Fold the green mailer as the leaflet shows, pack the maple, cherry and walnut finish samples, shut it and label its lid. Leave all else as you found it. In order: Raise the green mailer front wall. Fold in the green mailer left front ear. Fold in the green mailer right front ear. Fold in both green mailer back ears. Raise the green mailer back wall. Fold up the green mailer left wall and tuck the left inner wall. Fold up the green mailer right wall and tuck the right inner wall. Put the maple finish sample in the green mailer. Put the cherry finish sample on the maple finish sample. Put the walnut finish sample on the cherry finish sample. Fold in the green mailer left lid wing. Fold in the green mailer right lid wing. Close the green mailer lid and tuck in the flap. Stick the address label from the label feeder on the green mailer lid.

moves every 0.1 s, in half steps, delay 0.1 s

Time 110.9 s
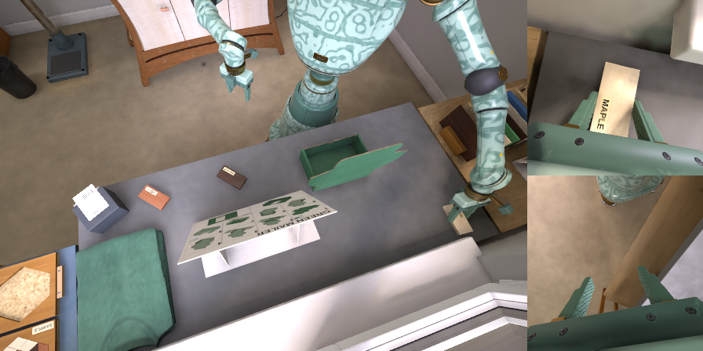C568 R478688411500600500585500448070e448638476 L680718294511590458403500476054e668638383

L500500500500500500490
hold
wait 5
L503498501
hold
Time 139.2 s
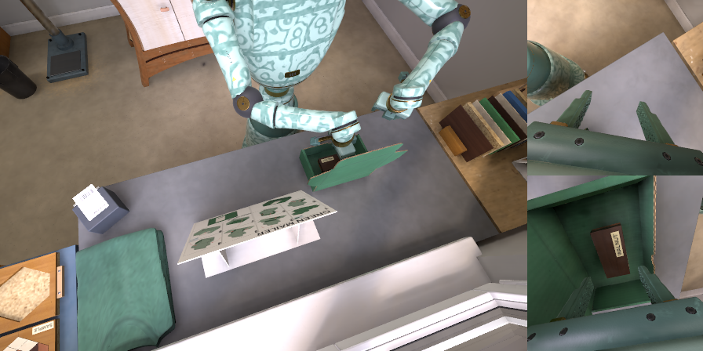C568 R571694350523597507471500596072e490646368 L616687389520590539589500454072e645625427

R500496500
hold
hold
B499503500
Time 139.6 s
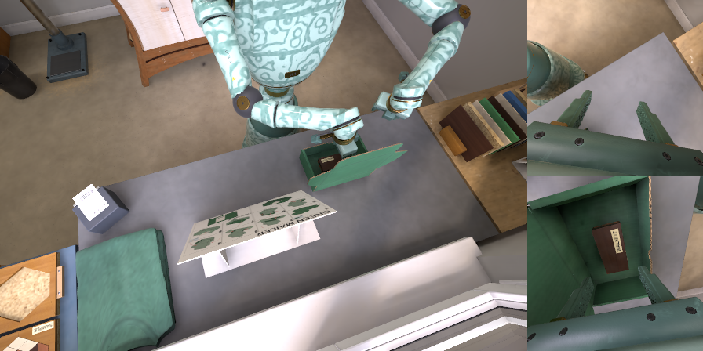C568 R571692350523597507471500596072e490645368 L616687389520590539589500454072e645625427

B497511500
B494521500
B491528499
B491531499
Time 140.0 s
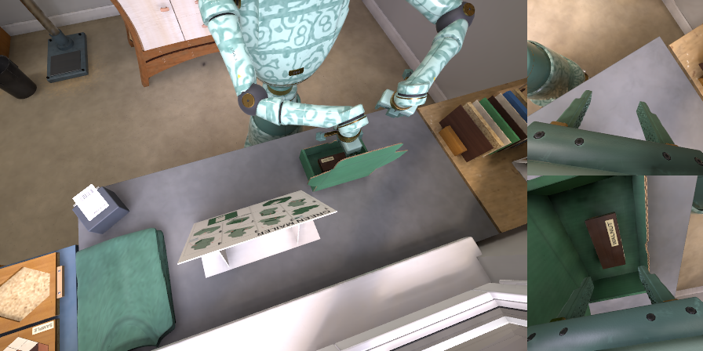C568 R575692352523597507471500596072e494645370 L620687391520590539589500454072e649625429

B492528499
B494519499
B497509500
hold
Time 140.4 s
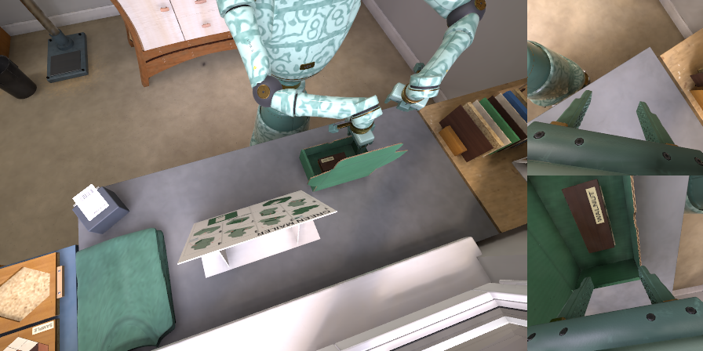C568 R586692359523597507471500596072e504645377 L631687398520590539589501453072e659625436

hold
hold
hold
hold
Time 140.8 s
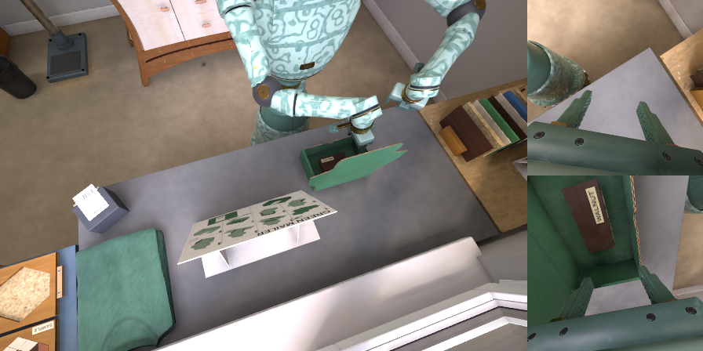C568 R586692359523597507471500596072e504645378 L630687398520590539589500453072e659625436

hold
R476500491499500504460 L497496480484496506464
R451504482498500508460 L495494461465494513500
R431508473497500510460 L494492448451492517500
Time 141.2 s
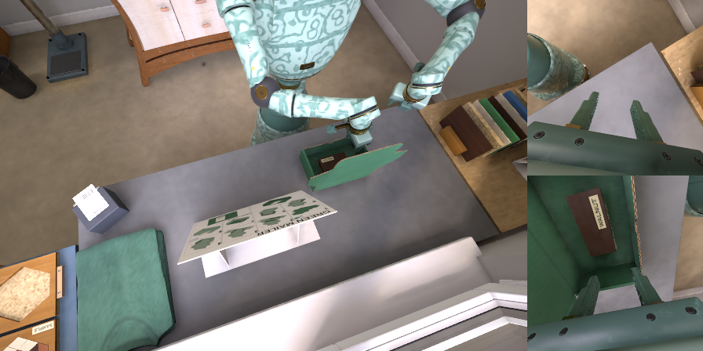C568 R582692358521598506471500596036e503645377 L630686395516593531589499455037e660625437

R417516469497500512468 L493488438444490519500
R436536477497500510500 L494486434442488520500
R465556485498500506500 L495484432439488522500
R485552494 L497482432439490522500
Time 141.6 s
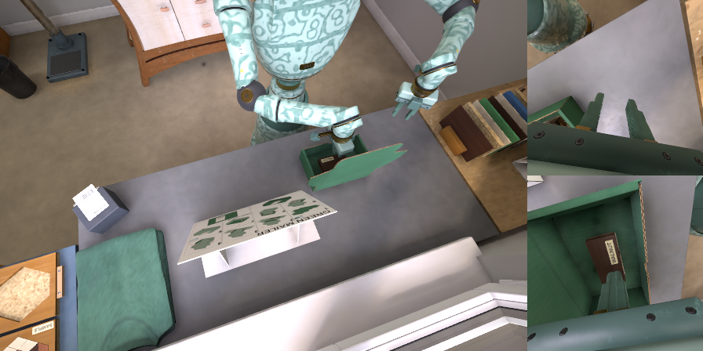C568 R569697353515599504471500596000e493647375 L629685383503600497593496462036e663630448

R496538501 L496478434440490520500
R499528502 L496476434440490520500
R500524500 L497476432440490520500
R500522500 L496476428440488520500
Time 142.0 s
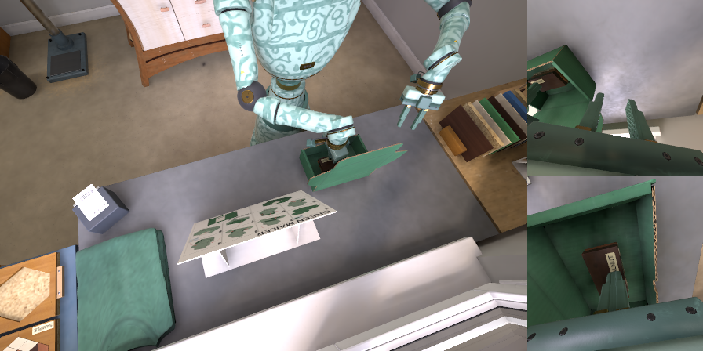C568 R567707352514599504471500596000e492650377 L628680366489586449596496473036e664633459

R500520500 L497480424442486519500
R500514500 L499492418452484513500
R500514500 L498506414466480509500
R500518500 L498512420479480506500
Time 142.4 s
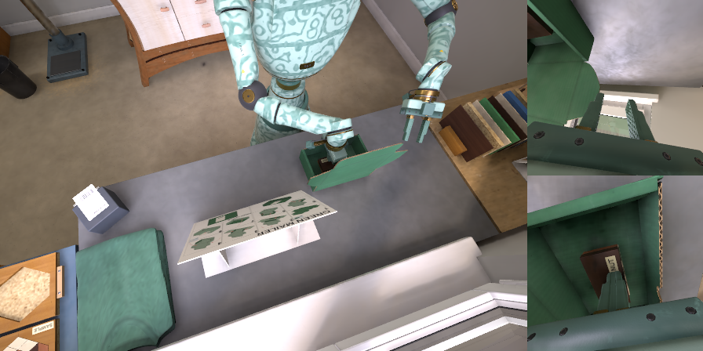C568 R567710352514599504471500596000e493651378 L627677349488560420599499485036e660642462

R498522499 L500514437489484503500
L502510465
L501506488498496499500
hold
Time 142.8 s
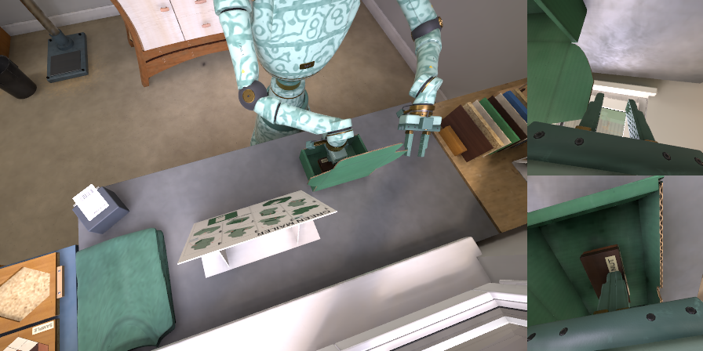C568 R567710352514599504471501596000e493651378 L627679338495553416600500494036e651651454

hold
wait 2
L501502496
L504502495
hold
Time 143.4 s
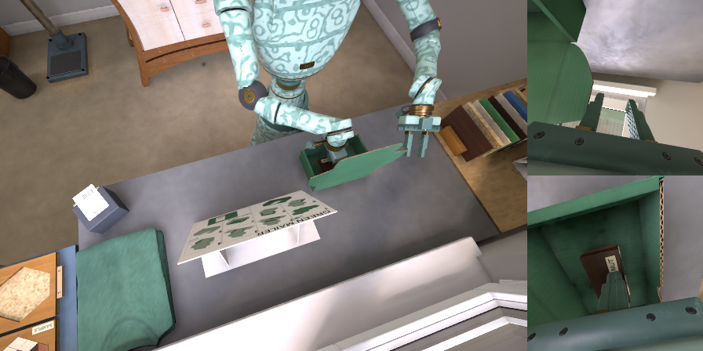C568 R567710352514599504471501596000e493651378 L627679338495553415600500495036e651652454

hold
R498522501
hold
L497502497
L491502495
L487500494
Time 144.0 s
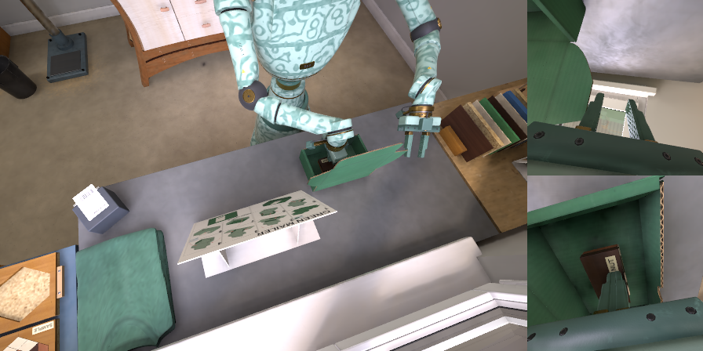C568 R567710352514599504471501596000e493651378 L627679338495553415600500495036e650652454

R498522501 L485500496
L487500494
L495502496
hold
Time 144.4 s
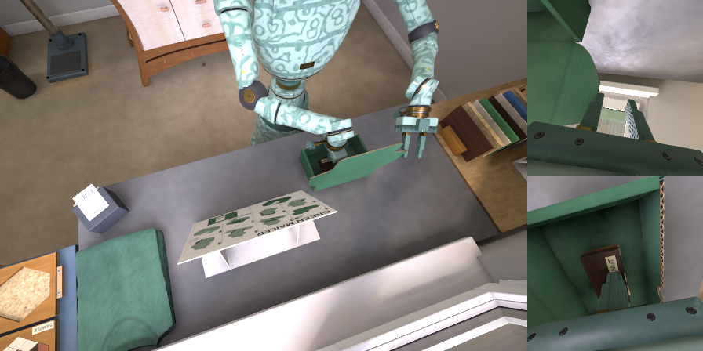C568 R567710352514599503471501596000e493651378 L625679337496553415600500495035e649653453

hold
L491502508
L486502519500498500500
L483502524500494500500
L476502526500490500500
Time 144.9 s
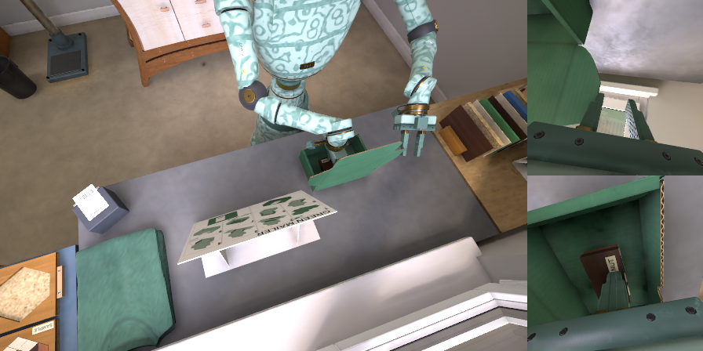C568 R567710352514599503471501596000e493651378 L624679340497553415600500496035e649654455

L467502526502488501500
L462502524502490501500
L455504518500500500500
L451504511500512500500
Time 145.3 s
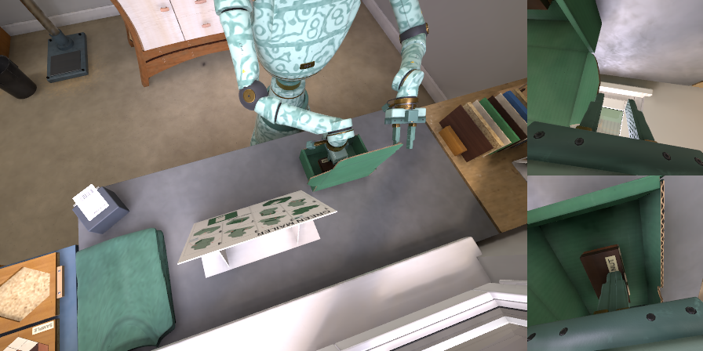C568 R567710352514599503471501596000e493651378 L618679346504553415600500504035e644660459

L462504501502530501500
L475500493502548501505
L484498491500558500500
L488496490500560500505
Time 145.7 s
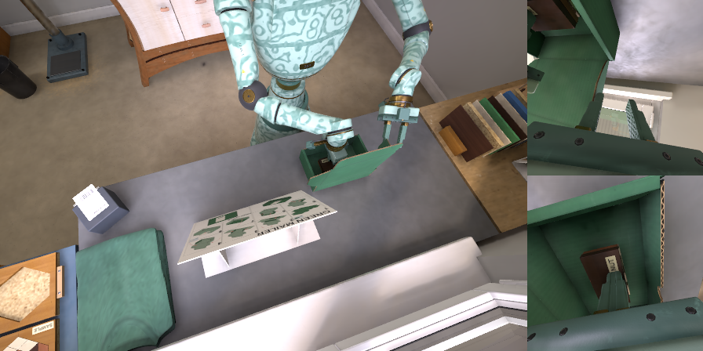C568 R567710352514599503471501596000e493651378 L610679347485553417598500483040e649655458

L493494488502554501500
L499496483502546501500
L497498480500544500505e501476461
L489500480500552500500e476510453
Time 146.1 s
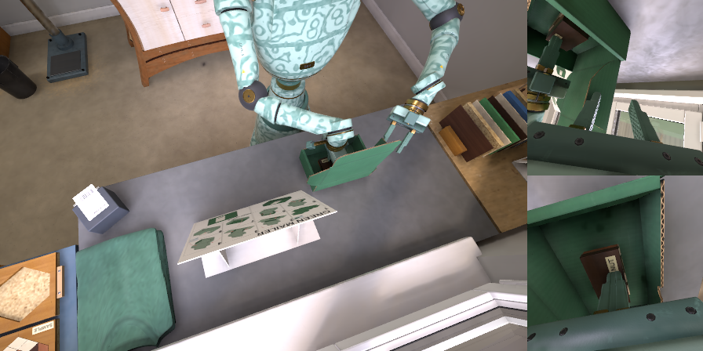C568 R567710352514599503471501596000e493651378 L608679345454554429584500445045e660638450

L479500479499560502503
L475498478499562502500
L470500481500560500500
L462500481500548500500
